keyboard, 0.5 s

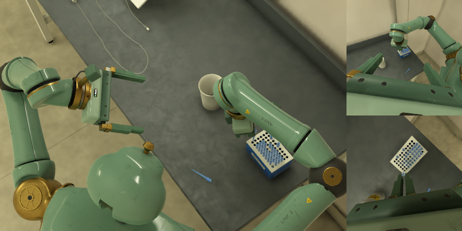R 118 1174 595, 26 97 -1, -3 0 -100, 8. L -149 922 542, 86 51 7, -3 19 -98, 110. Camera 1311, -7 87 48, 100 8 0

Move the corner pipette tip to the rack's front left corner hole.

R> a1 f22 w1 x1
